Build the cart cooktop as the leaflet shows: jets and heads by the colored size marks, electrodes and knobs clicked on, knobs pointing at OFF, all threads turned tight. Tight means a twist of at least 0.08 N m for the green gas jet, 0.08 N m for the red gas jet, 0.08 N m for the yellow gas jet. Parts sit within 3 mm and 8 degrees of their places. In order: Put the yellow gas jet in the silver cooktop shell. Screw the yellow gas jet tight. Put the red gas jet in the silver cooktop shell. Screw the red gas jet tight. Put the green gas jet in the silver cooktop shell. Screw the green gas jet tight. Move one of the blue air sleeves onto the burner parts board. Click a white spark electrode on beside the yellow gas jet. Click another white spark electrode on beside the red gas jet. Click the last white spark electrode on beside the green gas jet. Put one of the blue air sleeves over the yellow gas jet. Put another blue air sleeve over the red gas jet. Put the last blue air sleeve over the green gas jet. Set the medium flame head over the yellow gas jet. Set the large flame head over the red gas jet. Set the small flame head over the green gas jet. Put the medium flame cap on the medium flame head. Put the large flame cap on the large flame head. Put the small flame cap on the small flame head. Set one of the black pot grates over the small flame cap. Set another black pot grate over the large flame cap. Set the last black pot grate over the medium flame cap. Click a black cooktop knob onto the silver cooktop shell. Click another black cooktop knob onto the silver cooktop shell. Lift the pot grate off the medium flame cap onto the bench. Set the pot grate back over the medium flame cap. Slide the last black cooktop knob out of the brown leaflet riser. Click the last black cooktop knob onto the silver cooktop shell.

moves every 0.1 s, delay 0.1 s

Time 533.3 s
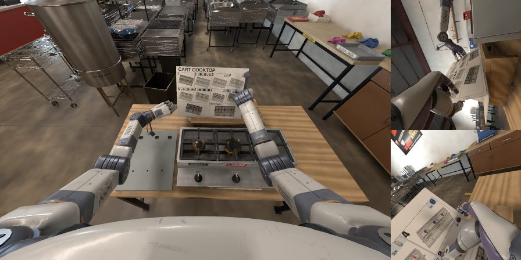C552 R568619418472547584596517522096t515488623i521605624m504607625r488607622l472604602e571613292 L468639405545531584417549526009t515470624i516436625m506456575r490460566l478461560e427612295 E500552

R517498487
R524498483499501501500
R525498482499503504500
R523500483498508508500
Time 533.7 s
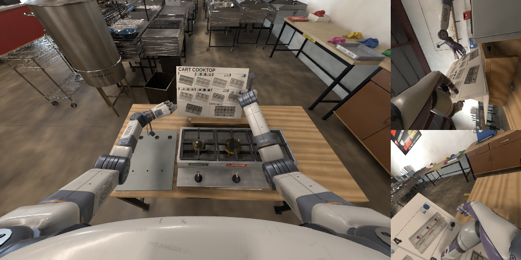C552 R573619413472547584596518522096t515488623i521606624m504607625r488607622l472604602e576615289 L468639405545531584417549526009t515470624i516436625m506456575r490460566l478461560e427612295 E500552

R519503485496512512500e501504495
R517504486496513515500
R517504487496513515500
R518505486495514514500
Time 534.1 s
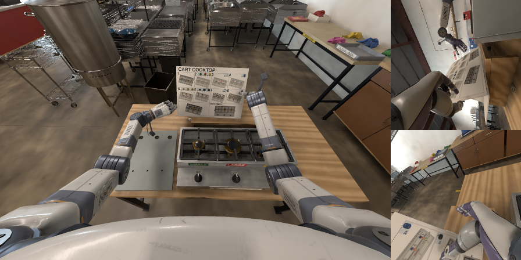C552 R582619407477546586594533507096t515488623i521606624m504607625r488607622l472604602e577617286 L468638405545531584417549526009t515470624i516436625m506456575r490460566l478461560e427612295 E500552

R517504486495514514500
R517504487496513515500
R516505487496513515500
R515505489495514514500
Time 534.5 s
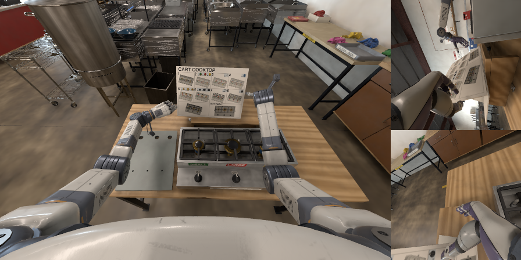C552 R589621401484547587584552487096t515488623i521606624m504607625r488607622l472604602e574617286 L468638405545531584417549526009t515470624i516436625m506456575r490460566l478461560e427612295 E500552

R513506490495514514500e503495505
R510506493496513514500e509493506
R508506494496513514500e504493507
R506505496495513514500
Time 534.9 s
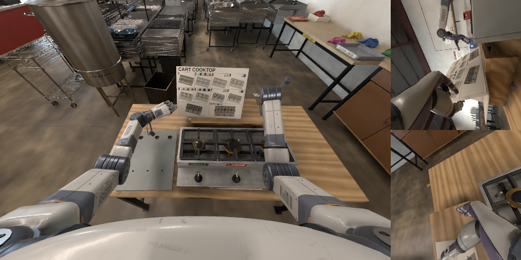C552 R595623396490550586570565471096t515488623i521606624m504607625r488607622l472604602e575616288 L468638405545531584417549526009t515470624i516436625m506456575r490460566l478461560e428612295 E500552

R505505496495513515500
R504506496495513514500
R505506496496514514500
R505507496496514514500
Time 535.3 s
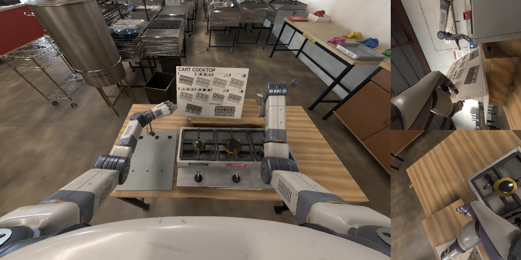C552 R598626394496554584545576454096t515488623i521606624m504607625r488607622l472604602e573613292 L468639405545531584417549526009t515470624i516436625m506456575r490460566l478461560e428612295 E500552

R506507496496513515500
R505507496495513515500
R504507497495513514500
R504510498495512512500
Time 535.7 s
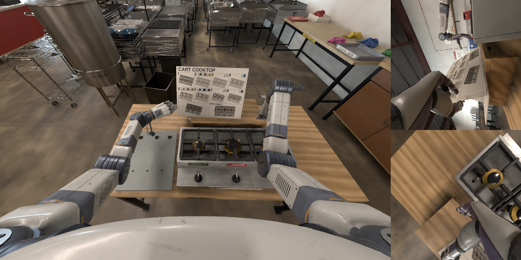C552 R600629393500557582522580444096t515488623i521606624m504607625r488607622l472604602e570610296 L468638405545531584417549526009t515470624i516436625m506456575r490460566l478461560e427612295 E500552

R504514497496510510500
R503520498496506506500
R502525498495502502500
R502526499495500500500
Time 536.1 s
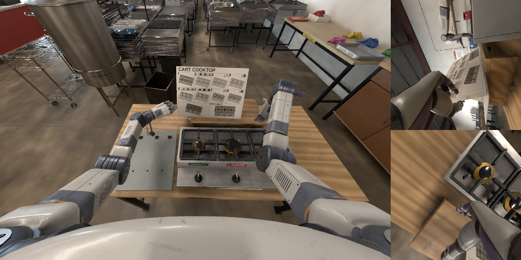C552 R601635391503563578498578437096t515488623i521606624m504607625r488607622l472604602e570607298 L468638405545531584417549526009t515470624i516436625m506456575r490460566l478461560e427612295 E500552

R501523500496500500500
R500514500
hold
hold
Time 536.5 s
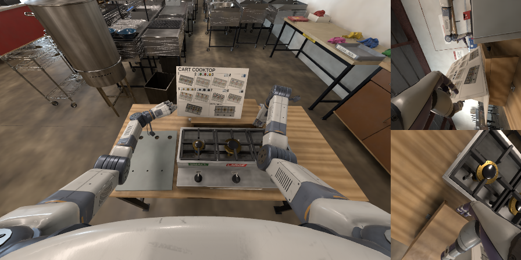C552 R602644391503567574498574433096t515488623i521606624m504607625r488607622l472604602e570607299 L468639405545531584417549526009t515470624i516436625m506456575r490460566l478461560e427612295 E500552

hold
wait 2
R499500501
hold
hold
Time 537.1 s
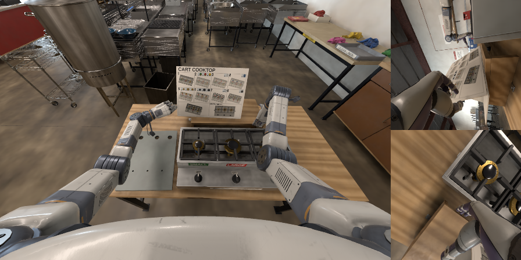C552 R601644391503567574498574433096t515488623i521606624m504607625r488607622l472604602e570607299 L468638405545531584417549526009t515470624i516436625m506456575r490460566l478461560e427612295 E500552

hold
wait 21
R500502500499500500500
R500505501498500500500
R501506501498500500500
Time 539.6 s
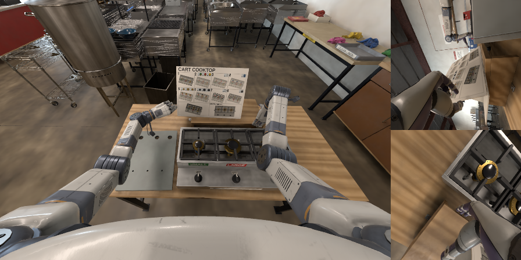C552 R601645391503568574498574432096t515488623i521606624m504607625r488607622l472604602e570607299 L468638405545531584417549526009t515470624i516436625m506456575r490460566l478461560e427612295 E500552

R501505501498500500500
R500505501498500500500
R500505501498500500500
R500506500498500500500
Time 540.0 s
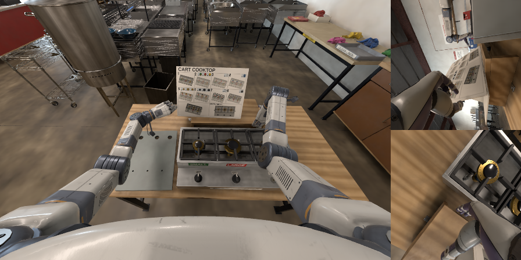C552 R601647392503570572498572431096t515488623i521606624m504607625r488607622l472604602e570605300 L468638405545531584417549526009t515470624i516436625m506456575r490460566l478461560e427612295 E500552

R500506500498500500500
R500506501498500500500
R501505501498500500500
R501505501498500500500
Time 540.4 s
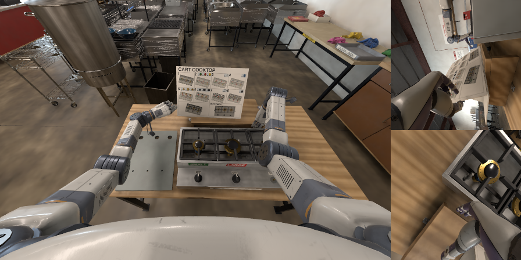C552 R602650392503572570498570428096t515488623i521606624m504607625r488607622l472604602e571604301 L468638405545531584417549526009t515470624i516436625m506456575r490460566l478461560e427612295 E500552

R500506501498500500500
R500506501498500500500
R500506501498500500500
R500506501
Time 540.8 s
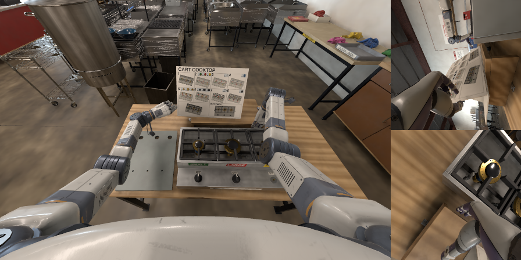C552 R602652392502574567498567426096t515488623i521606624m504607625r488607622l472604602e572602303 L468638405545531584417549526009t515470624i516436625m506456575r490460566l478461560e427612295 E500552

R500506501499500500500
R500506501
R500505502499500500500
R500506502
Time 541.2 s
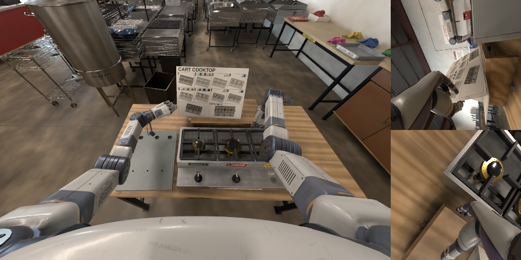C552 R602655393502575566498566425096t515488623i521606624m504607625r488607622l472604602e572600304 L468638405545531584417549526009t515470624i516436625m506456575r490460566l478461560e427612295 E500552

R500505501499500500500
R500506501
R501506502499500500500
R500506502
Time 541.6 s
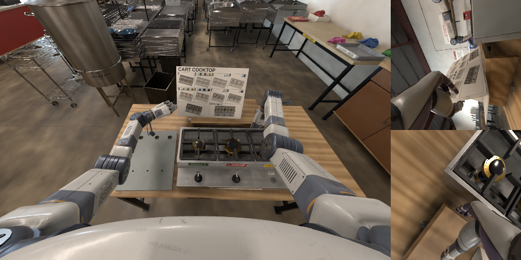C552 R602657393502575566498566425096t515488623i521606624m504607625r488607622l472604602e573598305 L468638405545531584417549526009t515470624i516436625m506456575r490460566l478461560e427612295 E500552

R500505502
R500506502
R500505502
R500505502501500500500
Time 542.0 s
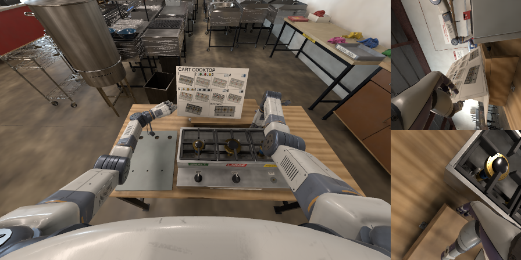C552 R602660394502576565498565424096t515488623i521606624m504607625r488607622l472604602e573595306 L468638405545531584417549526009t515470624i516436625m506456575r490460566l478461560e427612295 E500552

R500505502503500500500
R500506503504500500500
R499505503505500500500
R499505503507500500500
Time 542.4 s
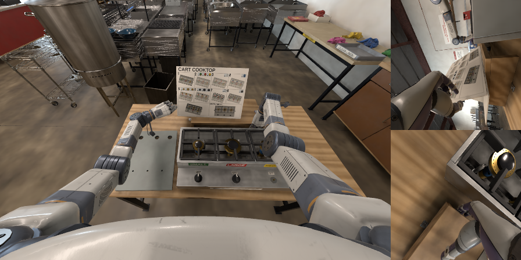C552 R602661395503574568498568426096t515488623i521606624m504607625r488607622l472604602e573596306 L468638405545531584417549526009t515470624i516436625m506456575r490460566l478461560e427612295 E500552

R500505502508500500500
R501504501509500500500
R501502501509500500500
R500502500509500500500
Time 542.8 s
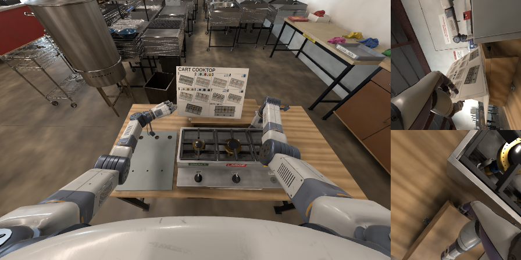C552 R602663396503565576498576435096t515488623i521606624m504607625r488607622l472604602e572603302 L468638405545531584417549526009t515470624i516436625m506456575r490460566l478461560e427612295 E500552

R499501501509500500500e499518485
R499502501509500500500
R501501501510500500500
R500501501510500500500
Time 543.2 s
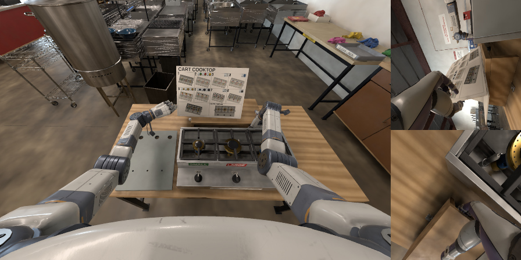C552 R602663397503556583498583444096t515488623i521606624m504607625r488607622l472604602e571610296 L468638405545531584417549526009t515470624i516436625m506456575r490460566l478461560e427612295 E500552

R500500501509500500500
R500500502509500499500
R501500503509500499500
R500501503509500500500
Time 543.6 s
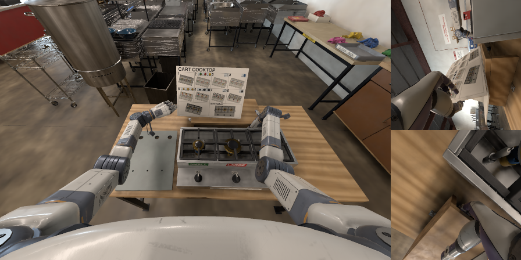C552 R602663398503543590499590457096t515488623i521606624m504607625r488607622l472604602e569615291 L468638405545531584417549526009t515470624i516436625m506456575r490460566l478461560e427612295 E500552

R500500504510500500500
R500501504510500500500
R500500504509500500500
R500500503507500500500
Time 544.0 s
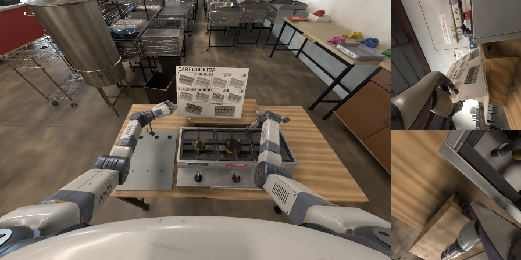C552 R602662400503530595499595470096t515488623i521606624m504607625r488607622l472604602e568618287 L468638405545531584417549526009t515470624i516436625m506456575r490460566l478461560e427612295 E500552

R500501502505500500500
hold
R500500500
hold
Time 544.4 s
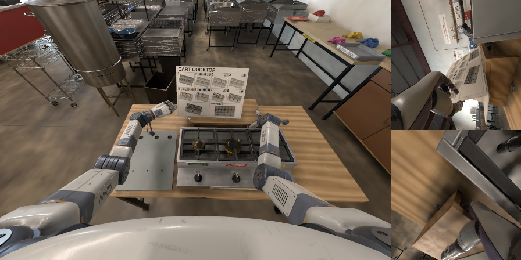C552 R602662401503524597499597476096t515488623i521606624m504607625r488607622l472604602e567619286 L468638405545531584417549526009t515470624i516436625m506456575r490460566l478461560e427612295 E500552

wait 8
R500499501502500500500
R500499501503500500500
R500500501504500500500
R500499501504500500500
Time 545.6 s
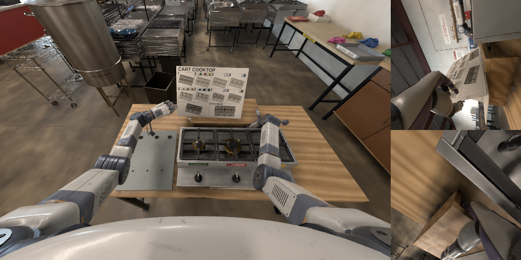C552 R602662401503522598499598478096t515488623i521606624m504607625r488607622l472604602e567620285 L468638405545531584417549526009t515470624i516436625m506456575r490460566l478461560e427612295 E500552

R500500502504500500500
R500499502504500500500
R500500502504500500500
R500500502
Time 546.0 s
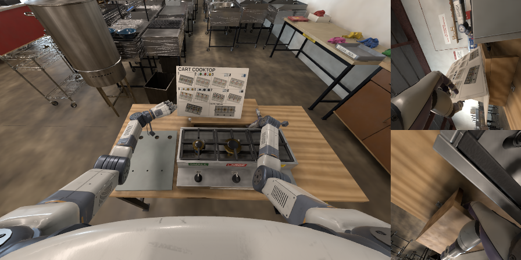C552 R602661402503516599499599484096t515488623i521606624m504607625r488607622l472604602e567620284 L468638405545531584417549526009t515470624i516436625m506456575r490460566l478461560e427612295 E500552

R500500502502500500500
hold
R500500501
R500500502
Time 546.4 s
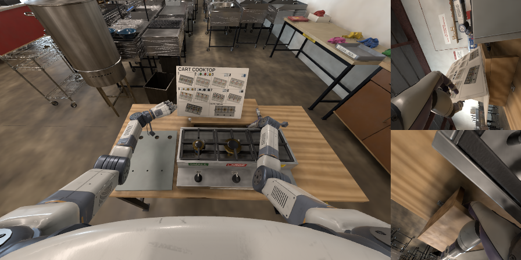C552 R602661402503514599499599487096t515488623i521606624m504607625r488607622l472604602e567620284 L468638405545531584417549526009t515470624i516436625m506456575r490460566l478461560e427612295 E500552

R500500502
R500500502
hold
R500500502
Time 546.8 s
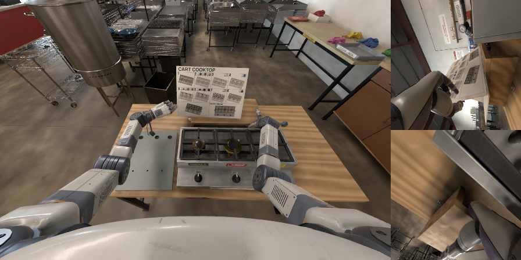C552 R602661403503514599499599486096t515488623i521606624m504607625r488607622l472604602e567620285 L468638405545531584417549526009t515470624i516436625m506456575r490460566l478461560e427612295 E500552

hold
R501500502
R501499502501500500500
R500499503
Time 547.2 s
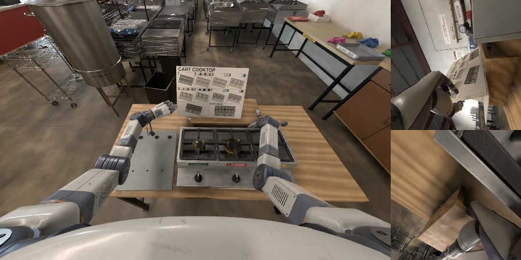C552 R602661404503514599499599486096t515488623i521606624m504607625r488607622l472604602e567620285 L468638405545531584417549526009t515470624i516436625m506456575r490460566l478461560e427612295 E500552

R500500500500500500500
hold
hold
hold
Rl501501500
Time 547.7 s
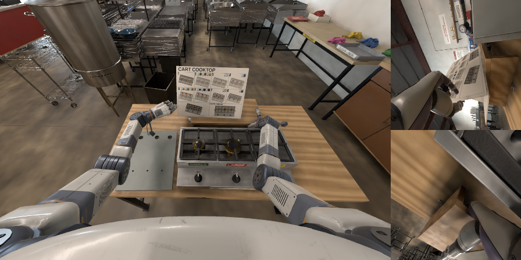C552 R602661404503513599499599487096t515488623i521606624m504607625r488607622l472604602e567620285 L468638405545531584417549526009t515470624i516436625m506456575r490460566l478461560e427612295 E500552

hold
hold
hold
hold
Rl499502499
hold
Rl499502499
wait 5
R500499500500500499500
R499499499500499498500l500499500
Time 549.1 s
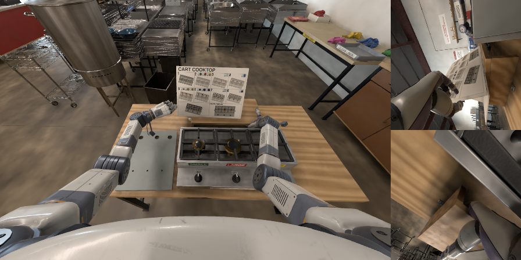C552 R602661404503513599499599487096t515488623i521606624m504607625r488607622l472605602e567620285 L468638405545531584417549526009t515470624i516436625m506456575r490460566l478461560e427612295 E500552

R498500499501498498500
R498501499501498498500l500499501
R499501499500498498500l500498501
R499500500500498498500
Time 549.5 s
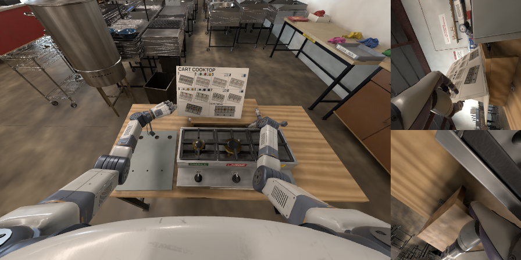C552 R601661403501512599503599488096t515487623i521606624m504607625r488607622l472605602e567620284 L468638405545531584417549526009t515470624i516436625m506456575r490460566l478461560e427612295 E500552

R499500500501498498500l501500500
R499500500501498498500l500502499
hold
R500500501
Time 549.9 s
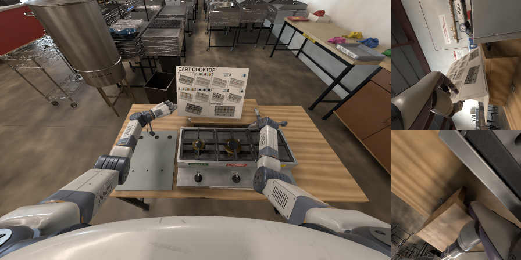C552 R601661403499511599506599489096t515487623i521606624m504607625r488607622l472604602e567621284 L468638405545531584417549526009t515470624i516436625m506456575r490460566l478461560e427612295 E500552

Rl500499501
R500500502
Rl500500501
R500500502l500501500
R500500502
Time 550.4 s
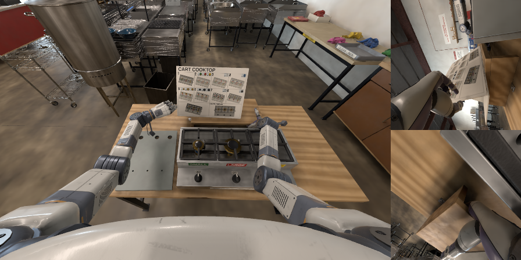C552 R601661404499511599506599489096t515487623i521606624m504607625r488607622l472604603e567620284 L468638405545531584417549526009t515470624i516436625m506456575r490460566l478461560e427612295 E500552

R500500503
R500500500
hold
R500500501
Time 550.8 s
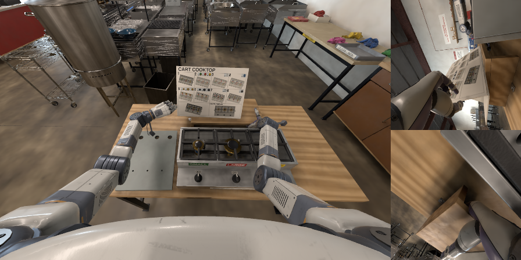C552 R601661404499511599506599489096t515487623i521606624m504607625r488607622l472604602e567620284 L468638405545531584417549526009t515470624i516436625m506456575r490460566l478461560e427612295 E500552

hold
hold
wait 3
R501500500500500501500
R501500499500501502500
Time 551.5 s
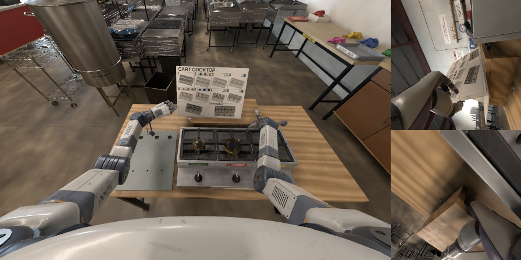C552 R601661404499511599506599489096t515487623i521606624m504607625r488607622l472604602e567620284 L468638405545531584417549526009t515470624i516436625m506456575r490460566l478461560e427612295 E500552

R502500500500502502500
R501500500500502502500
R501500501500502502500
hold
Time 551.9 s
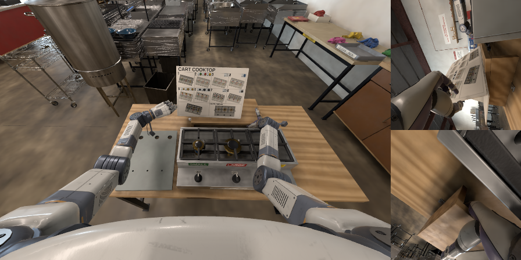C552 R602661403501511599503599489096t515487623i521606624m504607625r488607622l472604602e567620284 L468638405545531584417549526009t515470624i516436625m506456575r490460566l478461560e427612295 E500552

R500500500501501501500
R500501500
hold
R500500501501500500500
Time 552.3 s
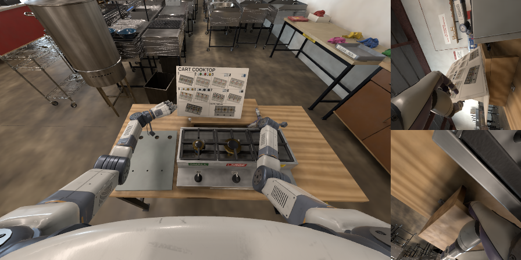C552 R602661404502510599501599490096t515487623i521606624m504607625r488607622l472604602e567620284 L468638405545531584417549526009t515470624i516436625m506456575r490460566l478461560e427612295 E500552

hold
hold
R500501500501500500500
R500501500502500500500
R500501500
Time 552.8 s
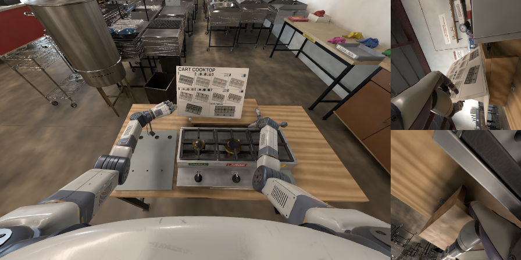C552 R602661404502510600501600490096t515487623i521606624m504607625r488607622l472604602e567620284 L468638405545531584417549526009t515470624i516436625m506456575r490460566l478461560e427612295 E500552

R500502500502499500500
R500500500500500500500
hold
hold
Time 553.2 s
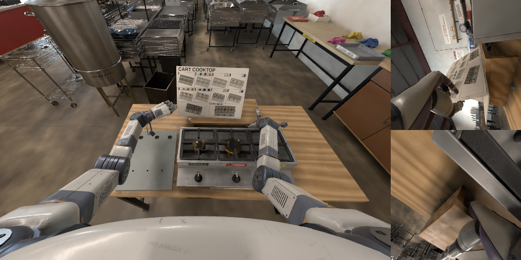C552 R602661404503510599501599490096t515487623i521606624m504607625r488607622l472604602e567620284 L468638405545531584417549526009t515470624i516436625m506456575r490460566l478461560e427612295 E500552

hold
hold
hold
hold
hold
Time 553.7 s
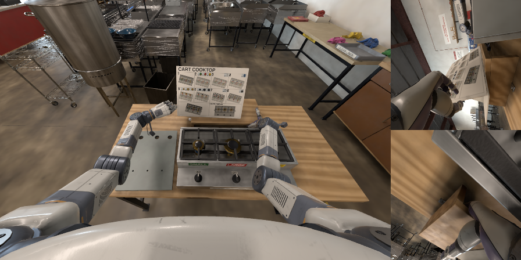C552 R602661404502509600501600491096t515487623i521606624m504607625r488607622l472604602e567620284 L468638405545531584417549526009t515470624i516436625m506456575r490460566l478461560e427612295 E500552

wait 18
R500500499497500500500 L498494495
R500501497495501501500 L496486490
R500500495493501501500 L493477483
R500501494492501501500 L492471479
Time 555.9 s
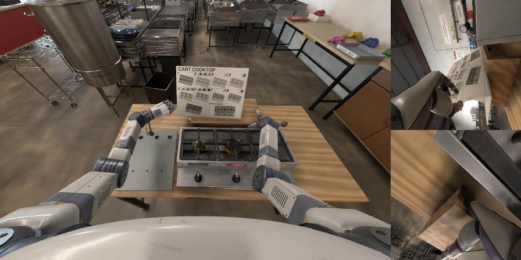C552 R602661403503513599500599487096t515487623i521606624m504607625r488607622l472604602e566620284 L467636403544531584417549526009t515470624i516436625m506456575r490460566l478461560e425614292 E500552

R500501494490500501500 L491468476
R500502494487500500500 L493469477
R500501494486500500500 L494474481
R500500494486501500500 L496482486
